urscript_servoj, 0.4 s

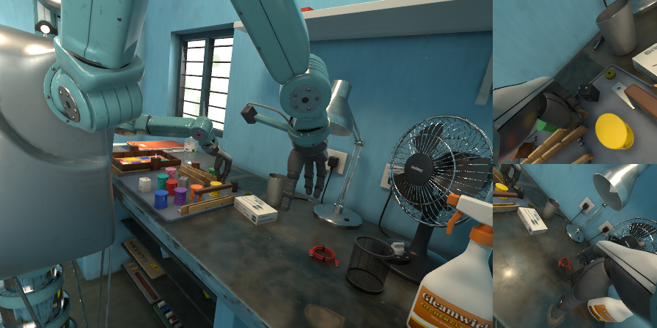R joints 24 147 -57 127 -1 16 118, 302 -500 206, 0 0 -100, 100 0 0, 96, tips 15 -12 123, 21 106 124, 4 106 125. L joints 73 0 -74 68 31 -76 59, 589 -49 54, 0 1 -100, -99 11 0, 0, tips 15 -40 124, 21 -54 125, 4 -55 125. Torso joints 328. Base. Camera -135 -672 376, 79 56 -25, 60 -79 13
servoj([0.4151, 2.5652, -0.9887, 2.2104, -0.0119, 0.2720, 2.0609]) # right
rq_move(0) # right
set_thumb([0.015, -0.012, 0.123]) # right
set_index([0.021, 0.106, 0.124]) # right
set_middle([0.004, 0.106, 0.125]) # right
servoj([1.2780, 0.0040, -1.2860, 1.1929, 0.5414, -1.3217, 1.0360]) # left
rq_move(255) # left
set_thumb([0.015, -0.040, 0.124]) # left
set_index([0.021, -0.054, 0.125]) # left
set_middle([0.004, -0.055, 0.125]) # left
set_torso([0.328])
set_base([0.000, 0.000, 0.0000])

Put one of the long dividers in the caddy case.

servoj([1.3309, 0.0062, -1.2431, 1.2327, 0.5793, -1.3987, 1.0142]) # left
set_thumb([0.016, -0.049, 0.121]) # left
set_index([0.020, -0.049, 0.123]) # left
set_middle([0.004, -0.052, 0.124]) # left
set_base([0.000, 0.000, -0.0001])
